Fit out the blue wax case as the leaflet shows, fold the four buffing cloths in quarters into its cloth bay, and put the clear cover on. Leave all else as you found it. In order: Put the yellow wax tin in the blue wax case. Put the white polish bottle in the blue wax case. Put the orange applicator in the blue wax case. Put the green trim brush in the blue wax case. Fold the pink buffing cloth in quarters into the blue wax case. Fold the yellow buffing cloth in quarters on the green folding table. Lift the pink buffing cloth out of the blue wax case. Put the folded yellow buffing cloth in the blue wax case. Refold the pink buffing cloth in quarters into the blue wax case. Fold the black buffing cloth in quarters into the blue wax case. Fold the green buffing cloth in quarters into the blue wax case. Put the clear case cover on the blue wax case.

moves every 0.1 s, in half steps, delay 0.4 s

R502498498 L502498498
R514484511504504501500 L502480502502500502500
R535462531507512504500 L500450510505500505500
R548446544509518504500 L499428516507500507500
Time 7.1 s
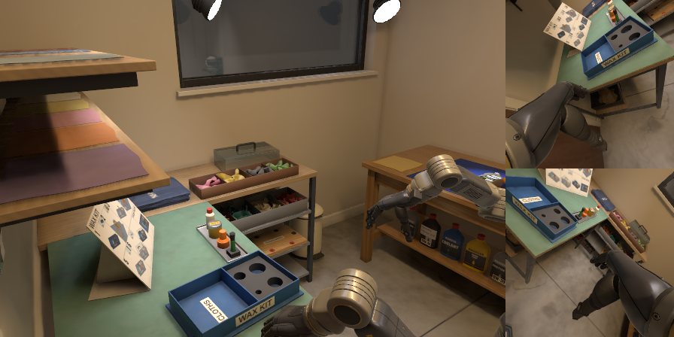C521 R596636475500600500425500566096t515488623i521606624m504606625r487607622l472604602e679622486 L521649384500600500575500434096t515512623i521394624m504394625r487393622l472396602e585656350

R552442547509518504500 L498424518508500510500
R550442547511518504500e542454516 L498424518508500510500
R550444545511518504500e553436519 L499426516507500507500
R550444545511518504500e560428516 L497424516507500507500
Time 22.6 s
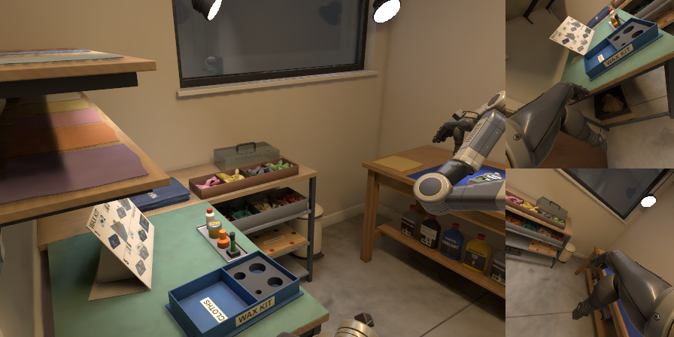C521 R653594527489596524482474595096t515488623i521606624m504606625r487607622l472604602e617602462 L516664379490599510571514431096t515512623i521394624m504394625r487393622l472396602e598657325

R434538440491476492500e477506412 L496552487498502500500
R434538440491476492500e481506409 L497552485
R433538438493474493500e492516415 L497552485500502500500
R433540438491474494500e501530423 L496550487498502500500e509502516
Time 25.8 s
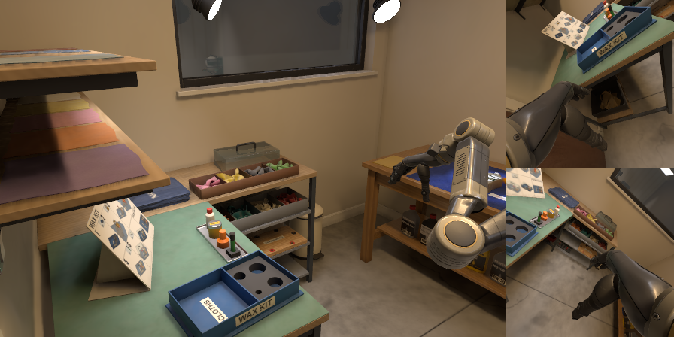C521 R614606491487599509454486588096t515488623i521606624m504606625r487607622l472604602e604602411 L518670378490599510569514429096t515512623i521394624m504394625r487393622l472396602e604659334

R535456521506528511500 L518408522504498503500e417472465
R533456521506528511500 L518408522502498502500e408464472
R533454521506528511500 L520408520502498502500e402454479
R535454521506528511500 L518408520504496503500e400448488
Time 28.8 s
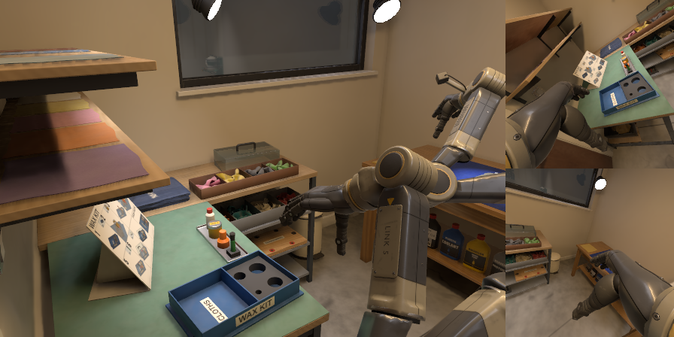C521 R640568525475588541538470588096t515488623i521606624m504606625r487607622l472604602e603584444 L532593411482597517572525435096t515512623i521394624m504394625r487393622l472396602e539604332

B540454499
B542451499
B544448500
B545446500
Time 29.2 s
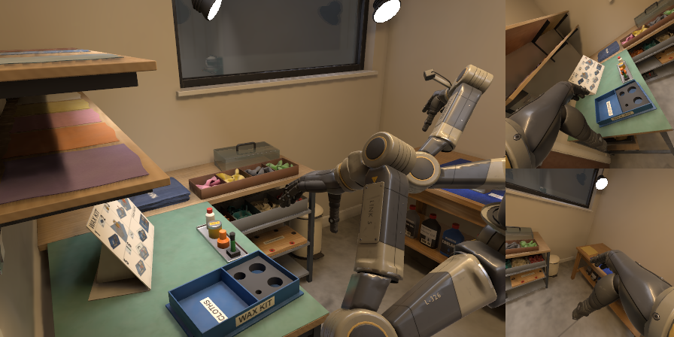C521 R641568545475588541538470588096t515488623i521606624m504606625r487607622l472604602e603584466 L533593431482597517572525435096t515512623i521394624m504394625r487393622l472396602e539604354

R506500499 B546445499
B546445499
B546446500
B546446500
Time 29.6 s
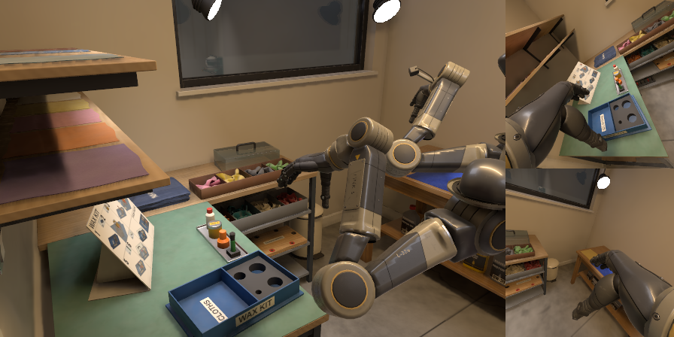C521 R642568575475588541538470588096t515488623i521606624m504606625r487607622l472604602e604584496 L533593461482597517572525435096t515512623i521394624m504394625r487393622l472396602e540604384

B545447499
B543449499
B541451500
B539454500
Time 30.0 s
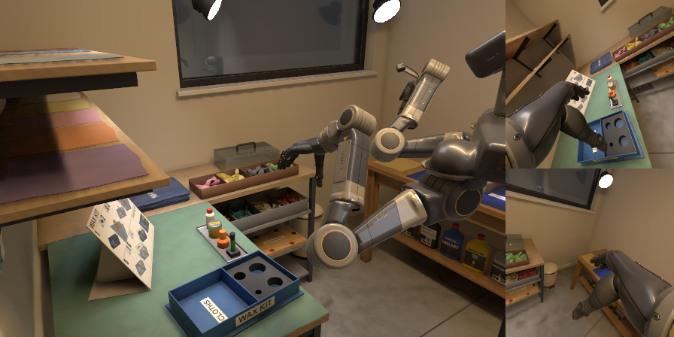C521 R643568606475588541538470588096t515488623i521606624m504606625r487607622l472604602e605584527 L534593492482597517572525435096t515512623i521394624m504394625r487393622l472396602e541604415

B536457499
B533461499
B530465500
B526470500
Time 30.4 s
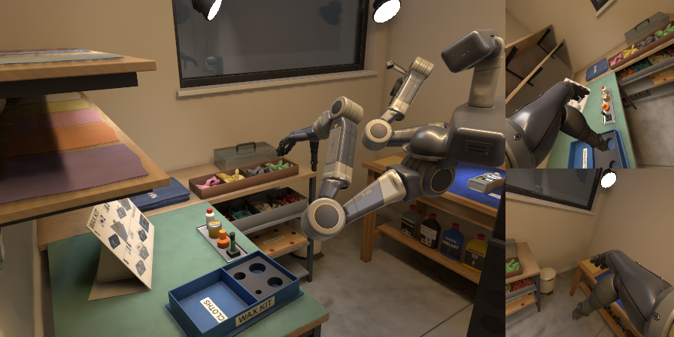C521 R645568635475588540538470588096t515488623i521606624m504606625r487607622l472604602e606584555 L535593521482597517572525435096t515512623i521394624m504394625r487393622l472396602e542604443

B522475500
B517480500
B512485500
B508490500
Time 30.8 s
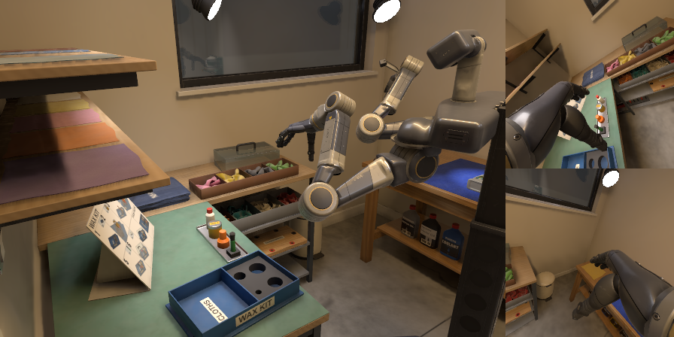C521 R645569655475588540538471588096t515488623i521606624m504606625r487607622l472604602e607584576 L536593542482597517572525435096t515512623i521394624m504394625r487393622l472396602e542604464

hold
hold
hold
hold
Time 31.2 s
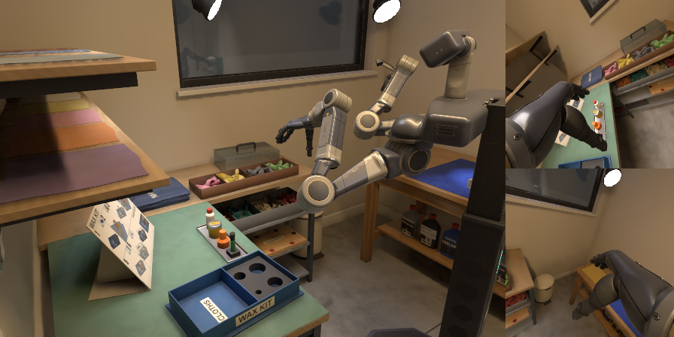C521 R646568665475588540538470588096t515488623i521606624m504606625r487607622l472604602e607584585 L536593551482597517572525435096t515512623i521394624m504394625r487393622l472396602e542604473

hold
hold
hold
hold
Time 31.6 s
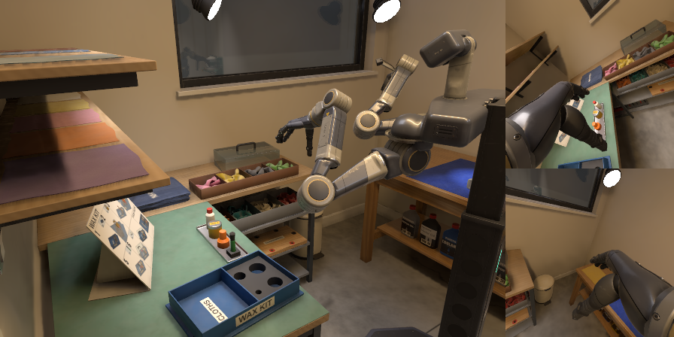C521 R645568663475588541538470587096t515488623i521606624m504606625r487607622l472604602e607584585 L536593550482597517572525435096t515512623i521394624m504394625r487393622l472396602e542604473

hold
hold
B502499503
B506497510
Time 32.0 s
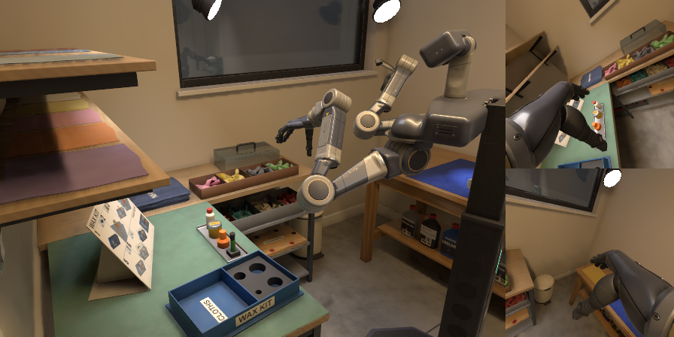C521 R645568664475588541538470588096t515488623i521606624m504606625r487607622l472604602e607584585 L536593551482597517572525435096t515512623i521394624m504394625r487393622l472396602e542604473

B510494518
B514491526
B519489534
B523488541
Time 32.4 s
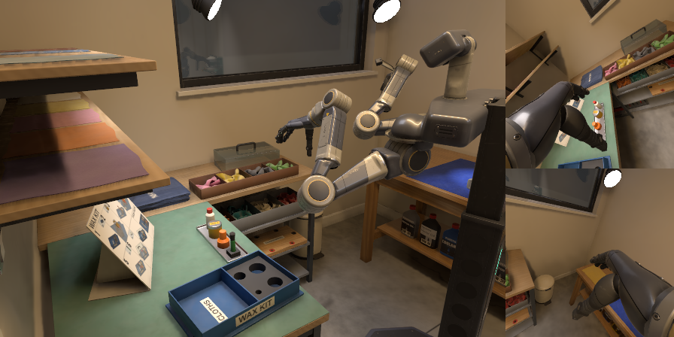C521 R642568665474588540536470588096t515488623i521606624m504606625r487607622l472604602e606584585 L535593549481597517573525436096t515512623i521394624m504394625r487393622l472396602e543604473

B527486548
B530484554
B534482560
B537481565
